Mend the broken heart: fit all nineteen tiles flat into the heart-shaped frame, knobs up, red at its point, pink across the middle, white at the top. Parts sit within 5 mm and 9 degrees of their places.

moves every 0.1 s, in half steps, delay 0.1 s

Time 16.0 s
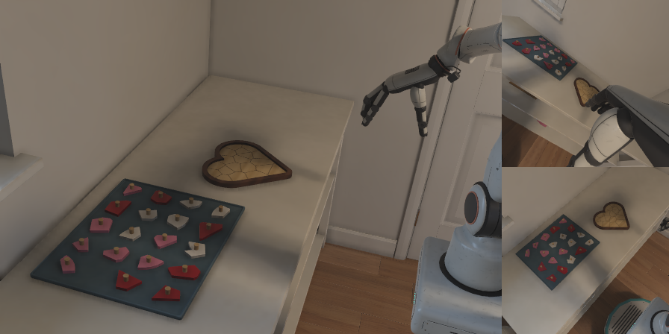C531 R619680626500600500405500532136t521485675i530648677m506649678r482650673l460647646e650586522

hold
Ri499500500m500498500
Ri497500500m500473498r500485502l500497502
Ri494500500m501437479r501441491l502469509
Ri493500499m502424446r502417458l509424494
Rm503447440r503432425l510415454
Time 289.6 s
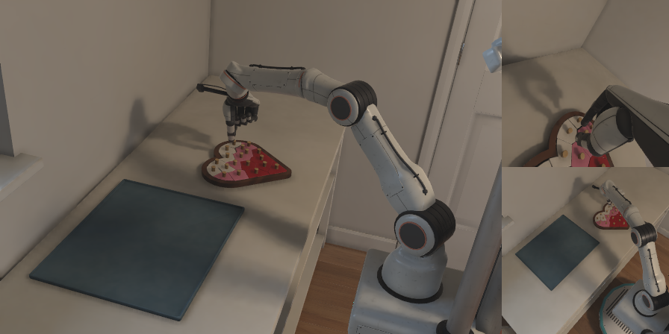C531 R503730693500600500516500599005t521548677i522586678m509562605r486557594l470555584e576650588

R487534503
R497530500
R503524500
R503520500
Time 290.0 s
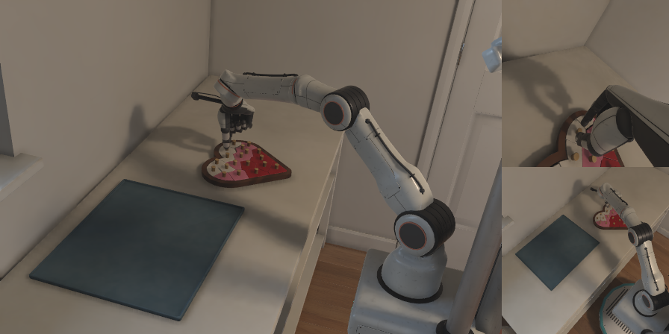C531 R500738693500600500516500599005t521548677i522586678m509562605r486557594l470555584e573654590

R501510498
hold
hold
Rt500503500i500498500
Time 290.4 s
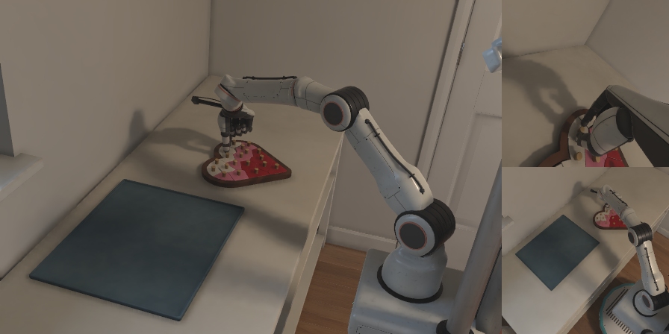C531 R500741694500600500516500599005t521548677i522585678m509562605r486557594l470555584e573654590

Rt500505500i500496500
Rt500505500i500495500
Rt500499500i500495500
Rt500502499i500498499
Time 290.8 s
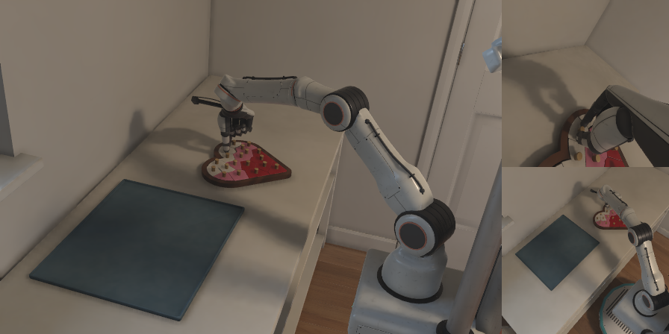C531 R500740694500600500516500599001t521550677i522583679m509562605r486557594l470555584e573654590

Rt501507498i501495498m500500498r500500498l500500498
Rt501509498i501495498m500499495r500500496l501500496
R504492498r500500496
R503482500m500500495r500500496l501501496
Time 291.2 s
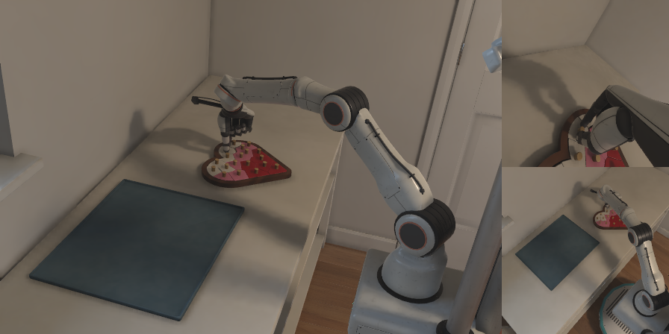C531 R500741693500600500516500599000t521551677i523581678m509562602r486557591l470555581e573654590

R501464498m500500495r500500496l501501496
R501454498r500500496
R501456498m500500496r500501496l500501497
R501468498m500500496r499501496
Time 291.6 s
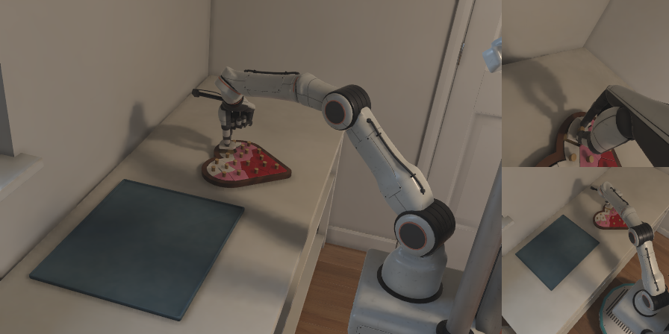C531 R500733694500600500516500599000t521551677i523582678m509562597r487557586l471556577e574653590

hold
R501492498m500501497r499502498l500501498
R501498498
hold
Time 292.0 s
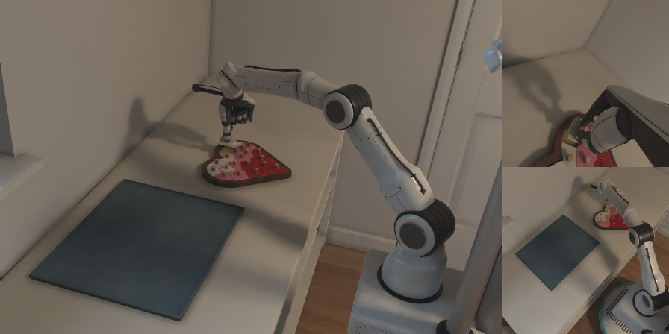C531 R500731693500600500516500599000t521551677i523582678m509562593r486558583l470558575e574652589

R503498497502500501500r500501499
R508498496511504512500
R512502494520506519500
R513516493514506514500
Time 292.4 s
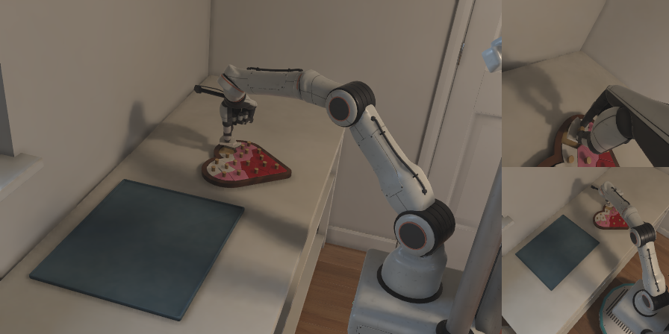C531 R501731694494600506518496598000t521551677i523582678m509563592r486560582l469558574e576649588

R508528493
R504528498
R501518498
R501508498
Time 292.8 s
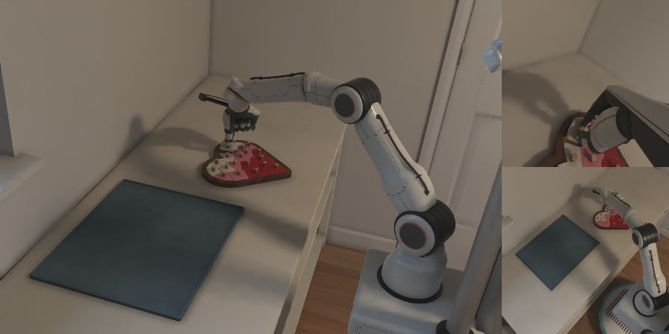C531 R502736693490599510520492598000t521551677i523582678m509563592r486560582l469558574e578646585

hold
hold
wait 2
R502500501505498504500
R500502500508496506500
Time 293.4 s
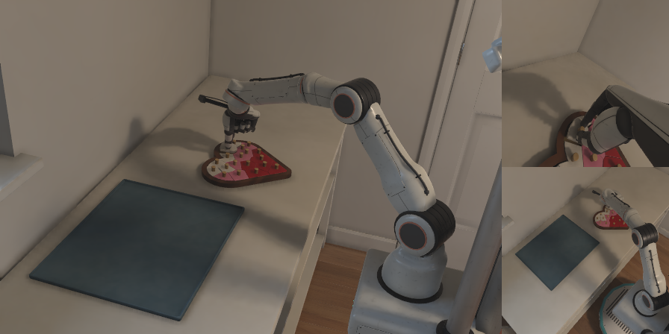C531 R501737693490599510520492598000t521551677i523582678m509563592r486560582l469558574e578646586

R501506498
R501508498
R504506495502500501500
R506502492500500500500
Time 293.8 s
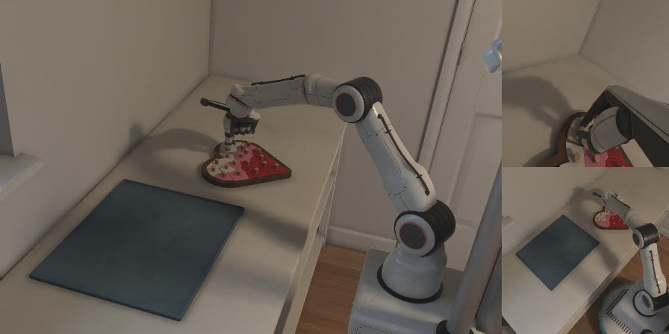C531 R501739694488598513519490598000t521551677i523582678m509563592r486560582l469558574e579645585

R505500497498500496500
R502504501493500492500
R499508502490500490500
R499508502490500490500
